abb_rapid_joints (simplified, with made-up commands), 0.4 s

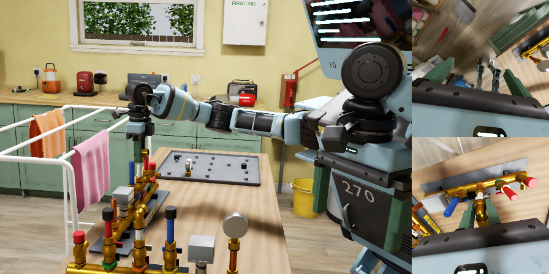R joints 110 66 -60 72 -100 110 42, 518 -561 196, 0 0 -100, -63 -78 0, 24. L joints 133 39 -72 96 -74 115 -118, 487 209 323, 0 0 -100, 0 -100 0, 110. Torso joints 384. Base. Camera 904 504 556, -49 -83 -25, -87 50 4
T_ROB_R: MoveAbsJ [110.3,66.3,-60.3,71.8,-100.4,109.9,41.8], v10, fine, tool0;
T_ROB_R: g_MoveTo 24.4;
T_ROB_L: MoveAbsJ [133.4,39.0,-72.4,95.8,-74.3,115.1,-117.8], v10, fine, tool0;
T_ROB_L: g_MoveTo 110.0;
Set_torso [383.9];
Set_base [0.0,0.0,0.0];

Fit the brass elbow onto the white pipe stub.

T_ROB_R: MoveAbsJ [108.7,66.5,-60.5,71.8,-100.4,108.1,42.1], v40, fine, tool0;
T_ROB_R: g_MoveTo 11.9;
